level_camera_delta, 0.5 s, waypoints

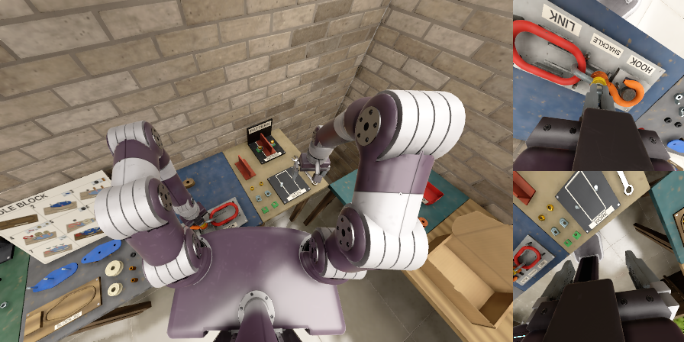R 202 592 349, 0 100 0, 100 0 2, 94. L -259 792 224, 1 100 -1, -70 0 -71, 8. Base. Camera 879, 0 85 53, 100 0 0

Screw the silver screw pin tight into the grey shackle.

R500500500500500500500 L500501500500523500528 B500500500
